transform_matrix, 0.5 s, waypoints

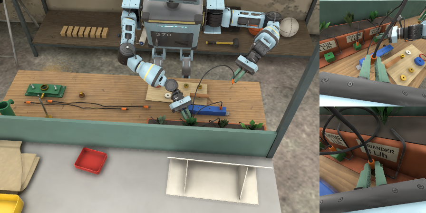R 694 129 51, 70 50 -51, 59 -81 1, 12. L 513 352 196, 63 -60 -49, -69 -72 -1, 12. Base. Camera 1728 70 1398, -64 -6 -77, -9 100 -1
right matrix: 0.411 0.588 0.697 0.694 0.306 -0.809 0.502 0.129 0.859 0.007 -0.512 0.051; gripper: 0.012
left matrix: 0.353 -0.692 0.630 0.513 -0.346 -0.722 -0.600 0.352 0.870 -0.006 -0.494 0.196; gripper: 0.012
base: 0.000 0.000 0.000

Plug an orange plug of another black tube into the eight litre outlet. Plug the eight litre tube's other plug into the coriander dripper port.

right matrix: 0.422 0.588 0.691 0.694 0.305 -0.809 0.502 0.130 0.854 -0.001 -0.520 0.044; gripper: 0.026
left matrix: 0.354 -0.692 0.629 0.516 -0.345 -0.721 -0.600 0.353 0.869 -0.004 -0.494 0.195; gripper: 0.000
